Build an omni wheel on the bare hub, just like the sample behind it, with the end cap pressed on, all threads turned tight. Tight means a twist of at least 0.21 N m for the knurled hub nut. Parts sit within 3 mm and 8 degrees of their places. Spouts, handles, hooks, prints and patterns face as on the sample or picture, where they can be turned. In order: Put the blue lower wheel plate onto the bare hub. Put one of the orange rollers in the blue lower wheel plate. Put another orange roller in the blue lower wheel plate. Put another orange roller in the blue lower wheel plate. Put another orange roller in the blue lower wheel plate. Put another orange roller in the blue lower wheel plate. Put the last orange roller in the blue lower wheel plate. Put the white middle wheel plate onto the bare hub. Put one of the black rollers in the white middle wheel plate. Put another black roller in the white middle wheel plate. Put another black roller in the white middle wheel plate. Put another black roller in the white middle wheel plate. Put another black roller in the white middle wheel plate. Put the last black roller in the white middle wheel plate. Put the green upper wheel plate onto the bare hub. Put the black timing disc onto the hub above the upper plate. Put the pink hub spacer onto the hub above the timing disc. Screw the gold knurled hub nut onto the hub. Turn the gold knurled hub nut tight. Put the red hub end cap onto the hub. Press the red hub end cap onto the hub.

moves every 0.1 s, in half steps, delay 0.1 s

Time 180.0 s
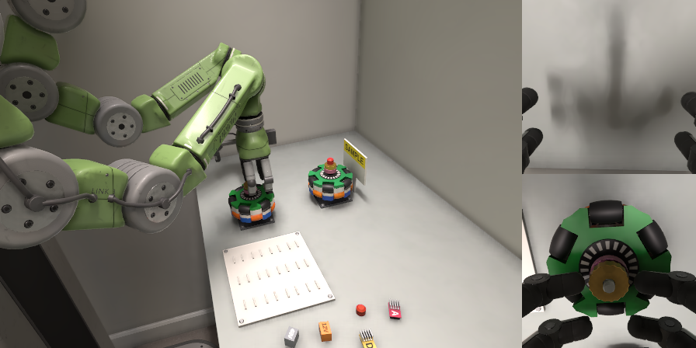C531 R484605419500600500460500592032t519477631i518524631m482522630r482478630e445564356 L470608472500600500403500476114t518565647i518435647m482435647r482565646e410561426

R488498512500388498500
R486498508500388500500r500499500
R484500504500388500500
R482500502500386500500
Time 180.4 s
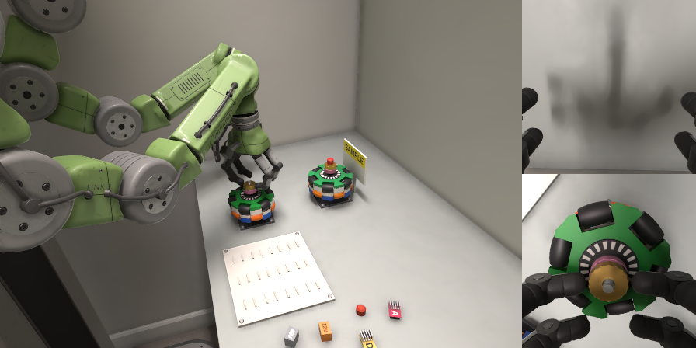C531 R481606421500600500405501531031t519477631i518524631m482523631r482477631e444561356 L470608472500600500403500476114t518565647i518435647m482435647r482565646e410561426

R480498498500386500500
R482498494500388500500
R484500492500388500500
R484498488500388500500
